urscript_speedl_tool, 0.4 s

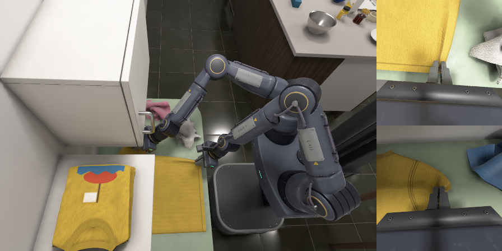R -170 917 426, -71 70 -9, -13 0 99, 3. L 127 918 359, -43 90 -2, -5 0 100, 5. Base. Camera 1735, 8 85 52, 100 -9 0

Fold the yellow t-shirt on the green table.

speedl(in_tool([0.000, -0.006, 0.000, 0.00, 0.00, 0.00]), a=5) # right
rq_move(255) # right
speedl(in_tool([-0.002, -0.005, -0.001, 0.00, 0.00, 0.00]), a=5) # left
rq_move(239) # left
set_base([0.000, 0.000, 0.000])
